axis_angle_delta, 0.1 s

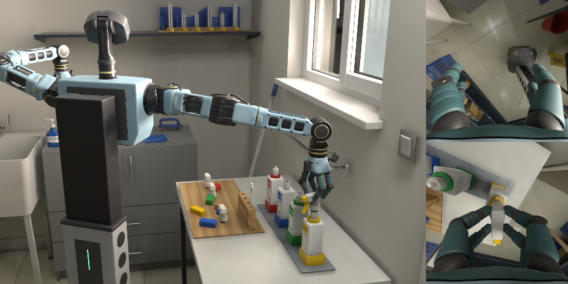R 2 -774 252, -2 0 -100, -64 -77 1, 15, tips 19 -14 130, 19 17 131, -19 16 131, -19 -15 130. L 340 409 436, 0 0 -100, 0 -100 0, 112, tips 19 66 131, 19 -66 131, -19 -66 131, -19 66 131. Base. Camera -1424 -888 840, 91 30 -28, 31 -95 0

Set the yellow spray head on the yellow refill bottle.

right position: 0.0 0.0 -0.6; gripper: 0.0; thumb: 0.0 2.5 -1.4; index: 0.0 -4.2 -3.0; middle: 0.0 -4.2 -3.1; ring: 0.0 4.0 -2.8
left position: 0.0 0.0 0.0
